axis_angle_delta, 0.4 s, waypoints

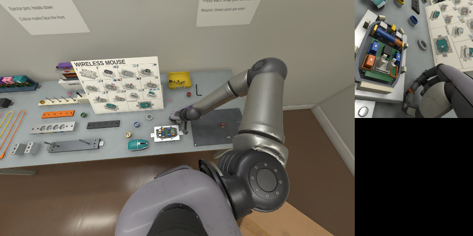R 402 -117 5, -3 -3 -100, 74 67 -4, 0, tips 15 30 90, 16 48 92, 5 37 55, -8 35 49. Base. Head -20 64. Camera 110 -23 685, 42 -15 -90, -34 -94 0

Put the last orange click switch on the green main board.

position: -0.1 -0.2 2.4; rotation: -0.91 0.41 0.00 0.5; thumb: 0.1 0.4 -0.2; index: 0.0 -0.3 -0.2; middle: 0.0 0.0 0.0; ring: 0.0 0.0 0.1
base: 0.0 0.0 0.0
